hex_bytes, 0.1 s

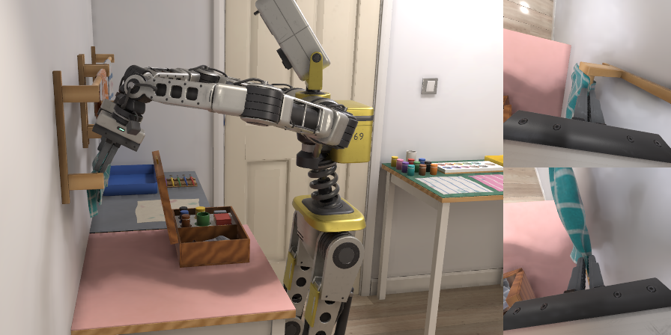R -389 331 1442, -42 87 -26, -86 -47 -18, 8. L -349 333 1256, -46 88 -8, -86 -47 -19, 2. Base. Camera 716, 0 25 97, 100 -2 0

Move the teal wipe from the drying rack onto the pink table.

800800800800800800FF5800800800800800800FFF800800800
